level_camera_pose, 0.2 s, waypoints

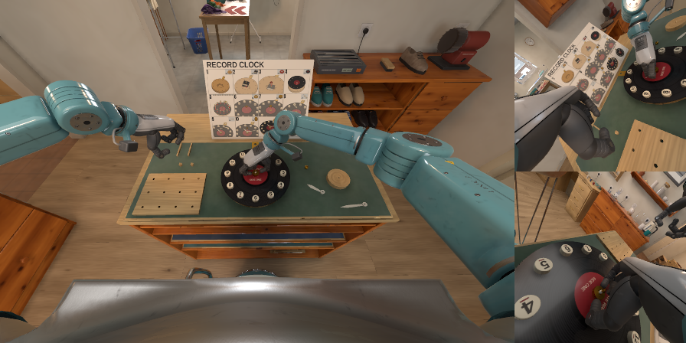R -6 516 353, 1 100 1, -97 1 -25, 16, tips 17 25 107, 17 68 108, 7 44 74. L -247 376 345, 0 100 0, -48 0 -87, 15, tips 17 -26 106, 17 -68 108, 6 -44 74. Base. Head 0 55. Camera 552, 0 82 57, 100 0 0
R499629338501600501403501475016t500500500i500500500m500500500 L438594336500600500452500413015t500500500i500500500m500500500 B500500500 E500500

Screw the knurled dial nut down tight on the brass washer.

R498629338501600500421501439016 E499500
